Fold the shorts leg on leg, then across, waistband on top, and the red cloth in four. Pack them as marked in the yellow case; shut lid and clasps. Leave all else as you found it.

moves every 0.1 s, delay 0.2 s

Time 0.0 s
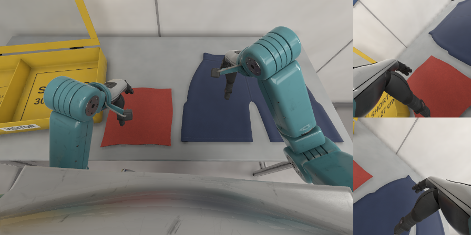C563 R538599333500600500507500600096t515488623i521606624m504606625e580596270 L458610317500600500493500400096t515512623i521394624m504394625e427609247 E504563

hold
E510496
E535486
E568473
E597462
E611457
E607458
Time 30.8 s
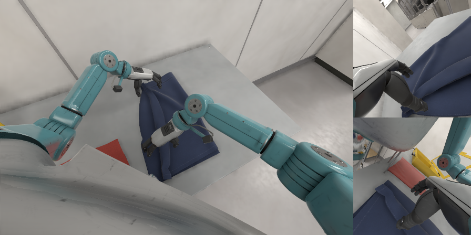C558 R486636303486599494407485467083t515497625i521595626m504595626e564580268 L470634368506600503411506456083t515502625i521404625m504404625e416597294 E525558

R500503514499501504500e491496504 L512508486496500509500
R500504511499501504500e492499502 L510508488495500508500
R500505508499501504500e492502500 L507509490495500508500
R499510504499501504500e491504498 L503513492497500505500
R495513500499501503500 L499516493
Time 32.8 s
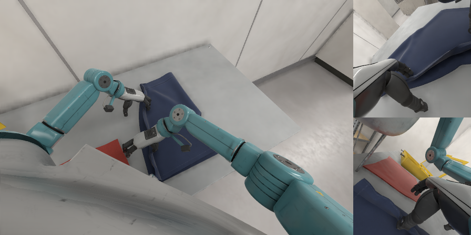C558 R464642301468594491409467476083t515497624i521595626m504595626e547585265 L454644348488599494411487456083t515502625i521404625m504404625e403596281 E525558

R490497495500502502500 L485498493500500500500
R491493496499502502500 L487494494501500499500
R491489497 L487490494
R493487498500501501500e504496504 L489488495500500499500
R494487499500501502500 L491488496500500499500
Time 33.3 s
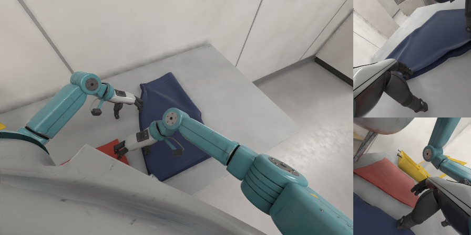C558 R458638298465593491409464479082t515498625i521595626m504595626e547586264 L446641345489599495411488456083t515502625i521404625m504404625e397593276 E525558

R496490500 L493491497500500499500
R498493500500501501500 L495494498
R499496500 L497497499
L499499499500500500500
hold
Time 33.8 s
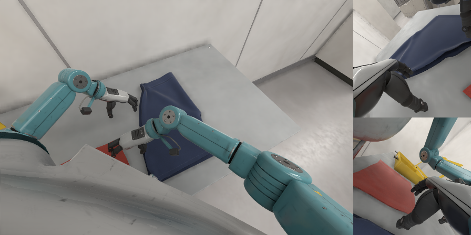C558 R457634298463593492409463480082t515498625i521595626m504595626e548585265 L443637344491599495411490456083t515502625i521404625m504404625e394591274 E525558

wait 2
B501498505
B503494515
B506489526
B508485535
B510482544
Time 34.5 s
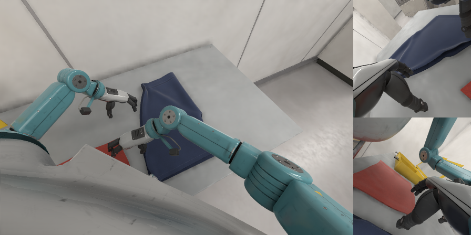C558 R457634298463593492409463480082t515498625i521595626m504595626e548585265 L443637343491599495411490456083t515502625i521404625m504404625e394591274 E525558

B512479553
B514476561
B516474567
B517472571
B518470574
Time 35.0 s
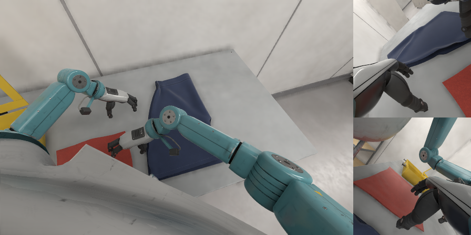C558 R457634298463593492409463480082t515498625i521595626m504595626e549585267 L443637343491599495411490456083t515502625i521404625m504404625e394591271 E525558

B518470577
B518470578
B518470577
B518470575
B517472571
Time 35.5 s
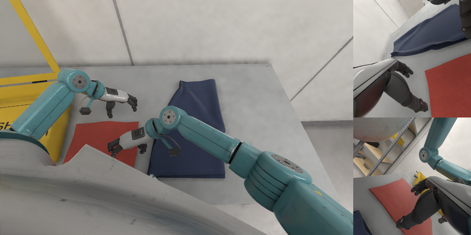C558 R457634298463593492409463480082t515498625i521595626m504595626e549585267 L443637343491599495411490456083t515502625i521404625m504404625e394591271 E525558

B515474566
B514476560
B512479553
B510483545
B508486536
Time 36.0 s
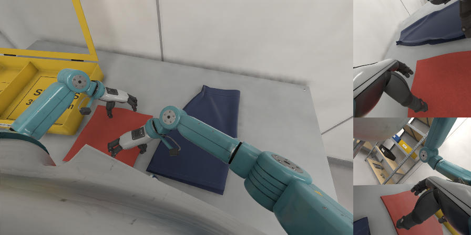C558 R457634298463593492409463480082t515498625i521595626m504595626e549585266 L443637343491599495411490456083t515502625i521404625m504404625e394591272 E525558

B506489526
B503494516
hold
hold
hold
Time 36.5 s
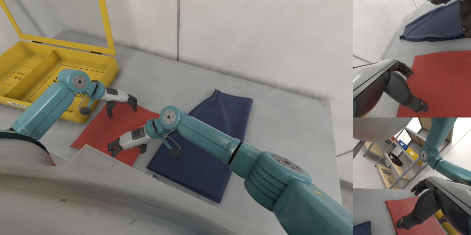C558 R456634298463593492409462480082t515498625i521595626m504595626e548585265 L443637343491599495411490456083t515502625i521404625m504404625e394591274 E525558

hold
hold
hold
hold
E490500
E465500
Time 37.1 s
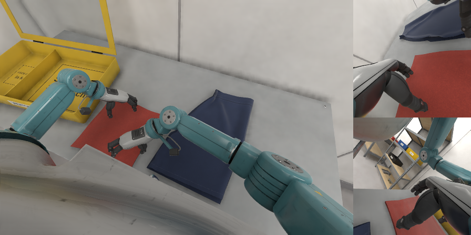C558 R456634298463593492409462480082t515498625i521595626m504595626e548585265 L443637343491599495411490456083t515502625i521404625m504404625e394591274 E525558

E435500
E415500
E416500
E439500
hold
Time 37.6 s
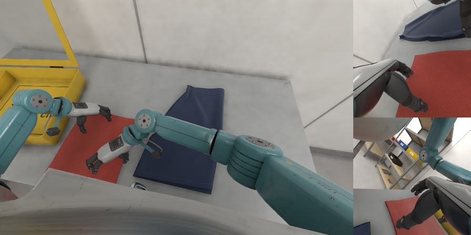C558 R436634279468593480422462450082t515498625i521595626m504595626e534585281 L408637317493599492432490427083t515502625i521404625m504404625e386591234 E504558

hold
hold
hold
hold
hold
R505498503500502499500i500501500 L501498501
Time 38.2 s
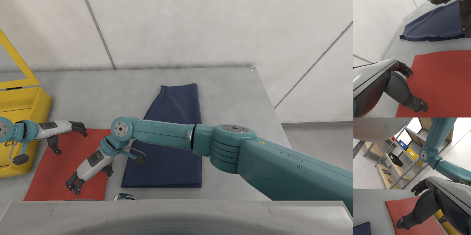C558 R433634275470593477426462444082t515498625i521595626m504595626e530585283 L402637310493599492438490422083t515502625i521404625m504404625e386591226 E500558

R511495507500505499500t500503500i500499500m500499500 L503496503
R518493511500509498500t500507501i500497501m500498500 L505494506501499499500t500496500i500503500m500502500
R523492515501511498500t499500500i500501500m501500500 L507492508501498499500t500499500i500502500
R528490520501514497500t500498500i500500499 L509490510501498499500t500496500i500503500m500502500
R531489522500516496500t500497499i500501499m500500499 L511490512502498499500t500501500i499500500
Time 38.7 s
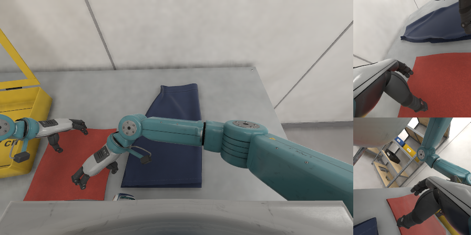C558 R440632279470594482419465453077t515502625i521594626m504594626e541585288 L404635312495600493439491421079t515500625i521406625m504405625e386591228 E500558

R532488524500516496500t500501500i500502500m500499500 L513490513502498499500t500501500
R531489524500516497500t500508501i500498501m500497500e539488512 L514490513502498499500t500501500i500501500
R531491525500516497500t500501500i500498500m500499500 L515491514502498499500t500499500i500501500m500501500
R531492526501516496500t500506500i500494500m500498500 L516492515501498499500
R530492527501516496500t500497499i500499499m499500500 L517493516501498499500t500496500i500503500m500502500
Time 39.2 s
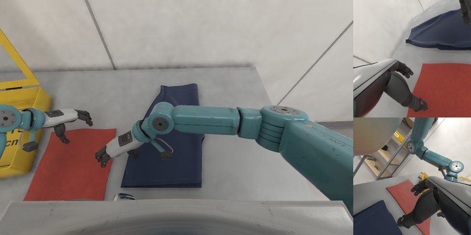C558 R458626293473596492406472481075t515504625i521593626m504593625e562581294 L411629320497600496442495419078t515500625i521407625m504406625e388593233 E500558

R529493527500517496500t500502500m500498500 L518494517502498499500t500499500i500501500
R529495527500517496500t500497500i500501500m500499500 L520494517502498499500t500497500i500503500m500502500
R528496528501516496500t500499500i500499500 L520495518502498499500t500493500i500505500m500504500
R528497529501516496500 L520496518502498499500t500499500i500501500m500501500
R527498530501516496500i500498500m500499500 L520498518501498498500
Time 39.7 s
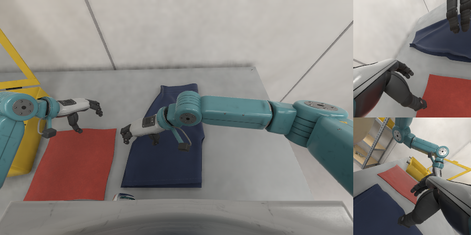C558 R473623307478597500403478507074t515503625i521592625m504591625e577578293 L421626328498600498445497417071t515496625i521411625m504409625e392596243 E500558

R527499530500516496500t500503500i500498500m500498500 L521498519501498499500m500499500
R527500531499517496500t500501500i500498500 L523499520501498499500i501500500
R528500533499517497500t500503500i500497500 L525500522501497500500t500496500i500504500m500502500
R529501535498516497500t500511500i500492500m500495500 L527500524501497500500t500499500i500502500
R530502538498516497500t500499500i500499500m500499500 L530501526501497500500t500497500i500503500
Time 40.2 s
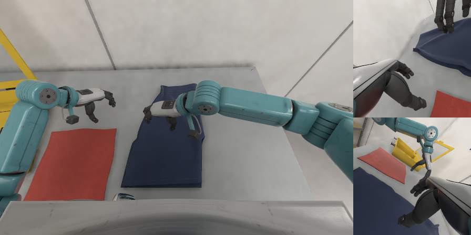C558 R488622323485599505408484537070t515504625i521589625m504590625e586577291 L433626338500600499448499414070t515496625i521411625m504410625e400599254 E500558

R531502539498517497500t500507500i500494500m500496500 L532501528t501487500i500509500m500505500e528504527
R531504540498517497500t500498500i500501500m500499500 L534501529500498500500t500500499i500501500m500501500
R530504541498516497500i500499500m500497500 L535502530500497500500t500492500i500506500m500505500
R528505540498516497500t500500499i500499500 L536502530501497500500t499503500i500498500m500502500
R526505540498517497500t500507500i500494500m500497500e496494505 L537502530501497500500t500499500i500501500m500502500
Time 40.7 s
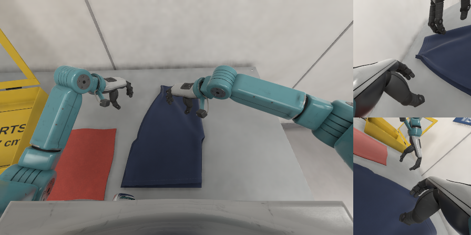C558 R504624344491600504423491563061t515509625i521584625m504586625e590574290 L450626353500600499453499412059t515489624i521417626m504414625e415599269 E500558

R523506539499517497500t500502500i500498500e492494507 L537503529501497500500i500499500m500502500e526489526
R520507537499516497500t500507500i500495500m500496500 L537503528501497500500t500499500i500502500m500503500e517484528
R516508534498516497500t500499500i500501500m500498500 L535504526501497500500t500497500m500501500e512481528
R512509532498517497500t500501500i500499500m500498500 L534505524500497499500t500491499i500507499m500503499e518482525
R507512529499515498500m500498500 L532508522500497499500t500499500i500501500m500501500e526485519
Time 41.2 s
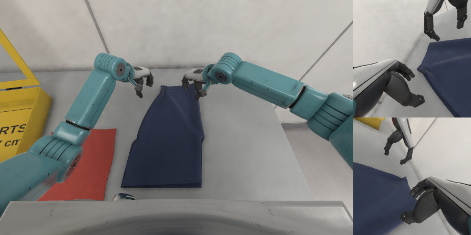C558 R517628365498600501448498585051t515514625i521580626m504581625e585572294 L471628369499600500458499409053t515487625i521419625m504418625e427592284 E500558

R502515525500513498500t500501500i500499500 L531512519501497500500t500493500i500505500m500504500
R498519520500510499500t500504500i500497500 L527519515501498500500t500502500i500499500
R496523516500508499500t500501500i500499500m500499500 L522523512501498499500m500502500
R496521511501506500500m500499500 L517521509
R496515507501504500500 L512516506500499500500
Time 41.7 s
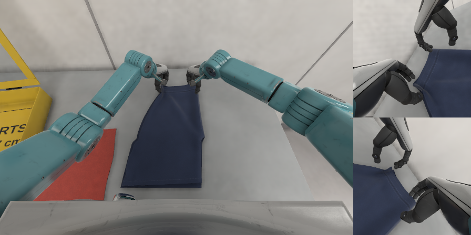C558 R518636376500600499465501594048t515516625i521578626m504579625e571573298 L485636377500600500462500408046t515483624i521422625m504421625e442585292 E500558

R498508503 L506509502500499500500
R499503501
hold
hold
R500505500 L500506500e498497502
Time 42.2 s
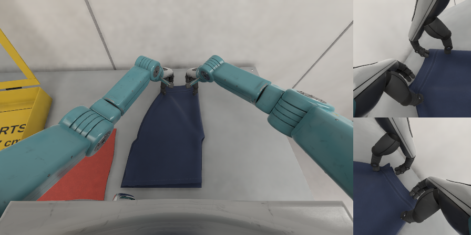C558 R517640378500600500468500595048t515515625i521578626m504579625e566574298 L488640379500600500463500407048t515485624i521421625m504421625e446583293 E500558

R500511501 L499512501e499495504
R500514501 L499514502e502495504
R500512502501501499500 L500513501e504496503
R500507501 L500507501
L500503500
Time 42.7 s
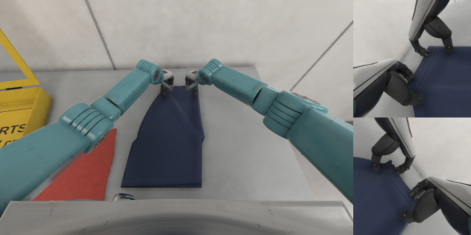C558 R517646379501600500469500595048t515515625i521578626m504579625e563576297 L488646379500600500463500407048t515485624i521421625m504421625e447581294 E500558

R500501500
hold
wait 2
R500502500 L500502500
R500503500 L500503500
R500503500 L500503500
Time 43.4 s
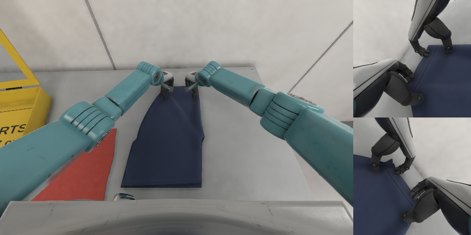C558 R517646379501600501469500595048t515515625i521578626m504579625e562576297 L488646379500600500463500407048t515485624i521421625m504421625e448581295 E500558

R500503500 L500503500
R500503500 L500503500500500501500
R500504500 L500504500i500500501
Lm500500501
R500505500499500500500 L499504499
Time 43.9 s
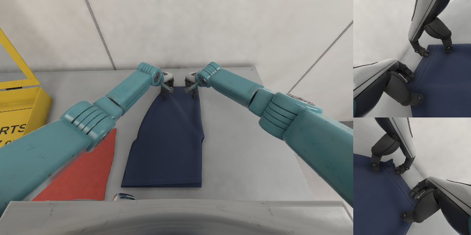C558 R517647379501600501469499595048t515515625i521578625m504578625e561576298 L488647380500600501463501407048t515485624i521422625m504422625e448580295 E500558

Rt500501499 L499505499
R501505499t500503500i500498500m500498500 Lt500497500i500502500m500502500
R501505498t501506500i500496500 L499505498t500494500i500504500
R502505497t501517498i500489499m500494499 L498505497t501484498i500511498m500505499
R502505495t502529493i500481496m500490498 L497505495t502473494i500519496m500510498
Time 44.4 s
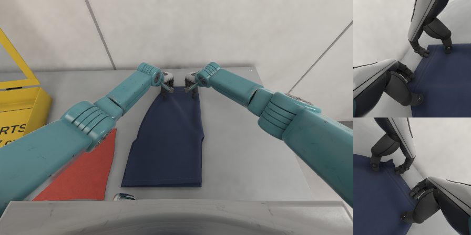C558 R517647379500600501469499595046t515516624i521577625m504577625e561576298 L488647380500600501463501407045t515483624i521423626m504423625e448581295 E500558

R503505495t503534489i499477494m500487497 L497505495t503467489i499524493m500513496
R504505496t503526490i499480494m500488497 L497505496t502475490i499520494m500512497
R504505496t501515494i499486496m500490498 L496505496t501485494i499514496m500509498
R504505496t501509497i500490497 L496504496t501492498i500510498m500506500
R504505496i500488497m500495500 L496505496t501491497i500512496m500506499
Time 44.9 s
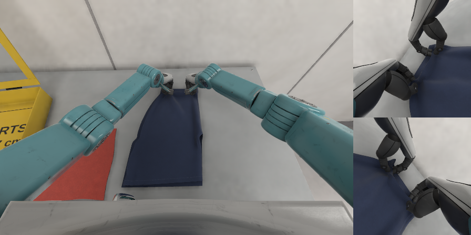C558 R517647377500600501469499595002t517544618i521560622m504563622e563577297 L488647378500600501463501407002t517455618i521441622m504436622e446583293 E500558

R505505496t500508498 L495506496i500512496m500507499
R505506495t500511496i499486496m500495499 L495506495t500489496i499514496m500508499
R505507495m500495499 L495507495
R506507495t501515493i499483494m500493498 L494507495t501485494i499516494m500509497
R506507495t502518492i499481493m500492498 L494507495t501481491i499519492m500510496
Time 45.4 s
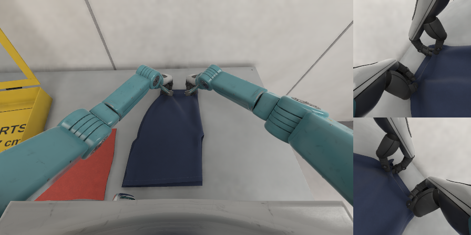C558 R517647376499600501469499595000t517545620i521559624m504559623e566578296 L488647377501600501462502407000t518456619i521442624m504439624e444585292 E500558

R506507496t502519491i499480492 L494507496m501511496
Rt502520490i499480491m501492497 L494508497t501481490
R507508498t502521490i501479491m501492497 Lt502480490i500521491
L493507498m500509496
Lt502480490
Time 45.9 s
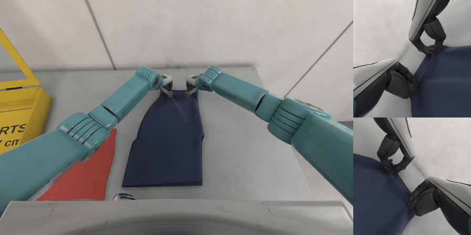C558 R517647375499600501469498595000t516545620i516558624m504556623e567578296 L488647376501600502462502407000t517455620i520442624m505443624e443586291 E500558

Rt503521489i504478491m500492497 Li501522491m500509496
Rm500491496 Lt503479490
Lm500509496
Lt499478489i495521491m500508497
Rt504522488i504478490 Lt498477488
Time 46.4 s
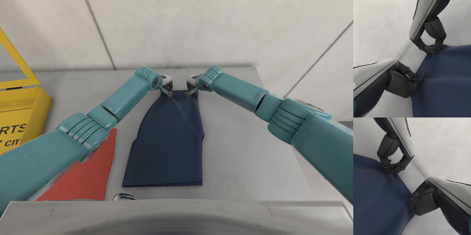C558 R517647375499600501469498595000t515545621i516558624m504555624e567578296 L487647376501600502463502407000t522455621i526443625m504446623e443586291 E500558

Li495522490m501508497
Li499524489
Ri502477490 Lt501477488
hold
R505506498m501493497 L494506499i499524489
R504503498499500499500m501493497 L495503499499499501500
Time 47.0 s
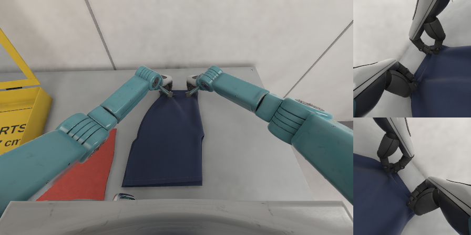C558 R518647375499600501469498595000t517545621i519558625m504553623e567578296 L488647375501600501462502407000t519455621i521442625m505448623e443586291 E500558

R504499498500501499500t502523488 L496499498t500476487m500507496
R503493497501501499500m500493497 L497493497500499501500
R502487495501500500500 L498487496502500501500i498525489
R502483495502500500500i500476490m500493497 L499483496503500500500
R502481494503501500500t502523488 L499481494503500499500
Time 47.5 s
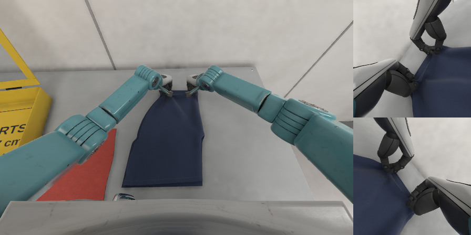C558 R517643373499600502469497595000t518545621i519558625m504552623e571578294 L488643374501600502463502407000t519455621i521443625m504448623e440588289 E500558

R501481493504501501500t501524487i499476489m501494497 L499481493504500499500m501508496
R500482491505500502500t500525487i497476489m501495498 L499481492505500498500
R500482490505500502500 L499483490505500498500
R501483489505500501500 L499483489504500498500
R500483488505500501500i498475488 L499483488504500498500
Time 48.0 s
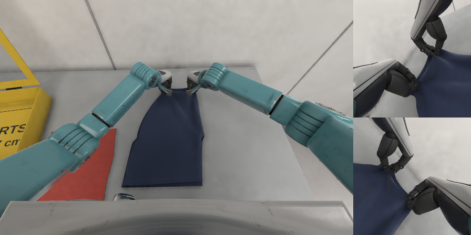C558 R517634369497599510470489595000t519545622i521557626m505548622e580579292 L488633370504599510463511408000t520455622i522443626m505448624e434593284 E500558

R500483486505500502500t501526486 L499483487505500498500e486506490
R500484485505500502500 L499484485505500499500e484505491
R500486485504500502500m500495497 L500486484504500499500e487505490
R500488486504500501500 L500488486504500498500e490506490
R500490488503500501500 L500491488503500498500
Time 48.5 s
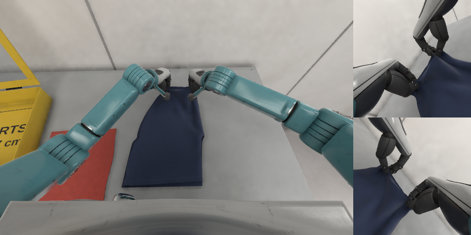C558 R517625363494598519470480593000t519545622i521557626m505549622e587580287 L487625364506598518464519409000t520455622i522443626m505448624e427596279 E500558

R500493491502500501500 L500493491502500499500
R500496494 L500496494502500500500
R500499497501500500500e503497500 L500498497501500500500
Re502497501
hold
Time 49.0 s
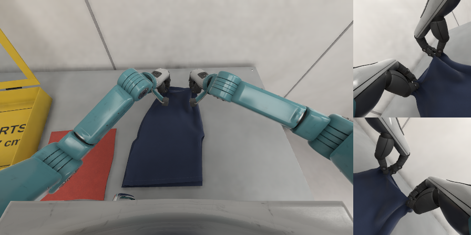C558 R517621358493597523471476592000t519545622i521557626m505549622e590581285 L487621359508597523464524410000t520455622i522443626m505448624e425598276 E500558

hold
hold
B499500500
B492500500
L500500500 B479501500
R500498498 B465501500
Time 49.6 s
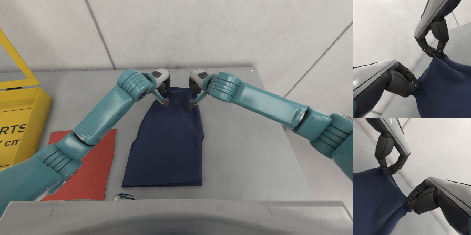C558 R517622358493597524471475592000t519545622i521557626m505549622e590580284 L487621359508597523464524410000t520455622i522443626m505448624e425598275 E500558

B453502500
B445502499
B442502499
B443501500
B449501500
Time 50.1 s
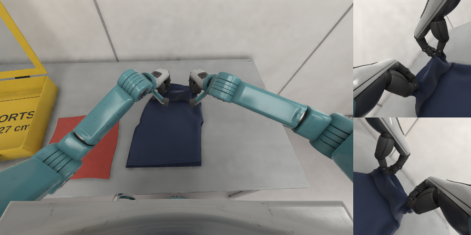C558 R517621358493597524471475592000t519545622i521557626m505549622e590580285 L487621359509597523464524410000t520455622i522444626m505448624e425598276 E500558

B458501500
B470501500
B484501500
hold
hold
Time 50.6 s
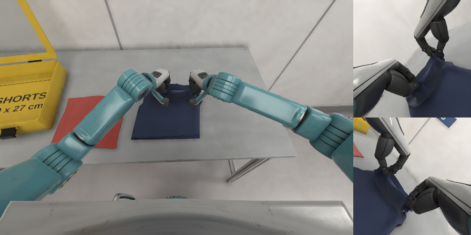C558 R517621358493597524471475592000t519545622i521557626m505549622e590580286 L487621359509597523464525410000t520455622i522444626m505448624e425598276 E500558

hold
hold
hold
hold
hold
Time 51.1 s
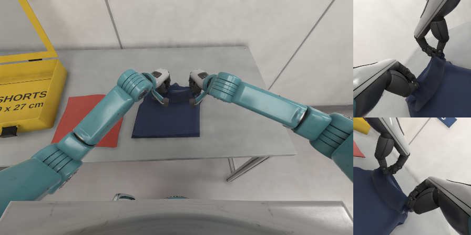C558 R517621358493597524471475592000t519545622i521557626m505549622e590580286 L487621359508597523464524410000t520455622i522444626m505448624e425598276 E500558

hold
R500500496501500500500 L500500496501500500500
R499502493502500501500 L499502492502500499500
R499504488503500502500 L499504488504500498500
R499505484504499502500 L499505485505500498500
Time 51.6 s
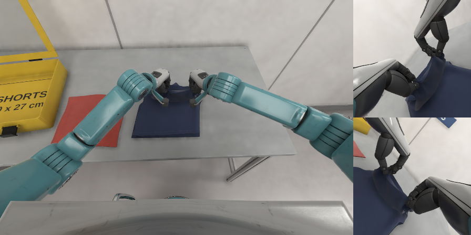C558 R517621357493597525471474592000t519545622i521557626m505549622e591581284 L487621358509597524464525410000t520455622i522444626m505448624e424599274 E500558

R499507481506499502500 L498507482506500498500
R498509480506499502500 L498509480506500497500
R498510480506500502500 L498511480506500497500
R498511481506500502500 L498512481506500498500
R499514482506500502500 L499513482505500498500t500474487
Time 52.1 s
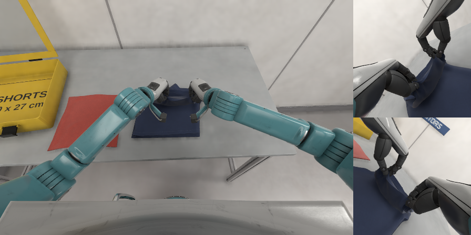C558 R516625348489593534471464589000t519545622i521557626m505549622e594587276 L486625349513593534466537413000t520456622i522444626m505449624e420604262 E500558

R499515483505500502500 L499514483505500498500
R499515485504500502500e502509485 L499515485505500498500t500474486
R499513488504500501500 L499514488504500498500t500474486i497525488
R500511492503500501500 L499511491503500499500m500509495
R500508494502500501500 L499508494
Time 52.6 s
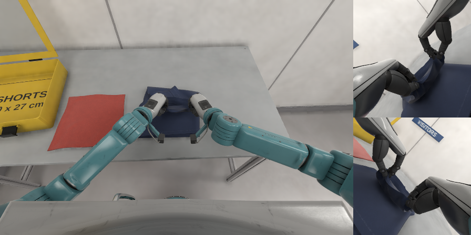C558 R515632340486589543472455585000t519545622i521557626m505549622e595593267 L486633341517589542467545417000t520455622i522443626m505448624e418608249 E500558

R500504497 L499504497501500500500
hold
L500500500
hold
hold
